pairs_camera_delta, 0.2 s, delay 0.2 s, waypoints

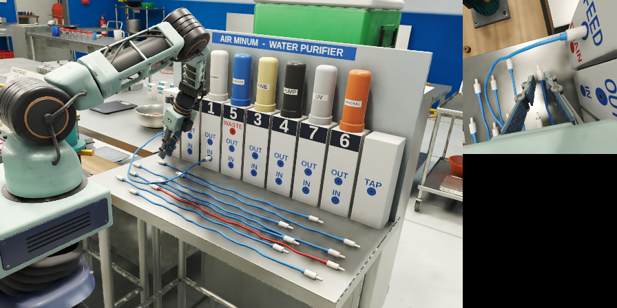R -230 -9 1400, -38 74 55, 58 -27 77, 23. Base. Camera 563, 5 -93 -36

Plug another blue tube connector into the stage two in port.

position x=-5 y=+16 z=+8 | base forward=+0 left=+0 turn_left=+0.0
